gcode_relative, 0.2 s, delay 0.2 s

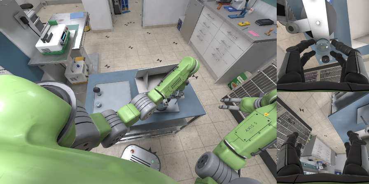R 494 -351 341, 41 -15 -90, 3 99 -15, 126, tips 18 -74 147, 18 74 147, -18 74 147, -18 -74 147. L 561 -48 204, 0 0 -100, 97 23 0, 43, tips 18 30 146, 18 -29 147, -18 -29 146, -18 30 146. Base. Head 23 57. Camera 98 26 829, 50 21 -84, 39 -92 0

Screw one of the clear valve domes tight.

T2 G91 G1 X0.0 Y0.6 Z0.3 A0.0 B0.0 C17.7 S36.4
T2 M100 (thumb) 0.0 -5.1 0.0
T2 M100 (index) 0.0 5.9 -1.1
T2 M100 (middle) 0.0 5.3 -0.1
T2 M100 (ring) 0.0 -5.6 -0.7
